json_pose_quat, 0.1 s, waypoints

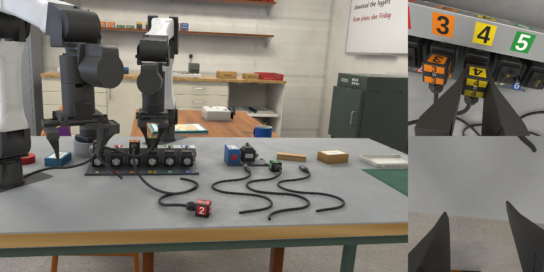R 304 -291 119, 1 1 -100, 50 86 2, 74. L 238 13 81, -1 -1 -100, 75 66 -1, 27. Camera 904 -769 331, -52 82 -22, 84 54 4
{"right": {"position": [0.304, -0.291, 0.119], "rotation": [0.004, 0.261, 0.965, 0.008], "gripper": 0.074}, "left": {"position": [0.238, 0.013, 0.081], "rotation": [0.002, -0.413, -0.911, 0.005], "gripper": 0.027}}

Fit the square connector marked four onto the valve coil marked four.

{"right": {"rotation": [0.004, 0.263, 0.965, 0.009]}, "left": {"position": [0.238, 0.013, 0.080], "rotation": [0.002, -0.416, -0.909, -0.002], "gripper": 0.017}}
